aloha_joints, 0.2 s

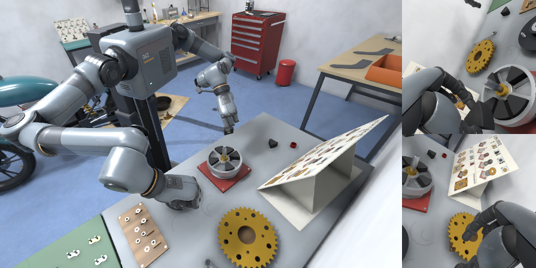R joints -8 78 10 110 96 -62 -28, 500 -420 190, 0 0 -100, 77 64 1, 20, tips 17 21 124, 26 72 125, 6 44 75, -13 40 66. L joints 46 39 -63 127 27 -71 30, 483 -52 179, 24 8 -97, -57 82 -8, 12, tips 17 -26 123, 25 -67 125, 6 -44 66, -13 -41 59. Torso joints 733. Base. Camera 689 -622 668, -39 65 -66, 88 47 -6
[0.811, 0.688, -1.096, 2.211, 0.475, -1.247, 0.530, 0.13, 0.017, -0.026, 0.123, 0.025, -0.067, 0.125, 0.006, -0.044, 0.066, -0.013, -0.041, 0.059, -0.139, 1.362, 0.176, 1.928, 1.678, -1.090, -0.481, 0.21, 0.017, 0.021, 0.124, 0.026, 0.072, 0.125, 0.006, 0.044, 0.075, -0.013, 0.040, 0.066, 0.733, 0.000, 0.000, 0.000]

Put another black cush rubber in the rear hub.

[0.861, 0.655, -1.104, 2.198, 0.567, -1.193, 0.423, 0.00, 0.018, -0.033, 0.122, 0.025, -0.060, 0.123, 0.006, -0.044, 0.066, -0.013, -0.041, 0.059, -0.139, 1.362, 0.176, 1.927, 1.678, -1.090, -0.482, 0.21, 0.017, 0.021, 0.124, 0.025, 0.072, 0.125, 0.006, 0.044, 0.074, -0.013, 0.040, 0.066, 0.733, 0.000, 0.000, 0.000]
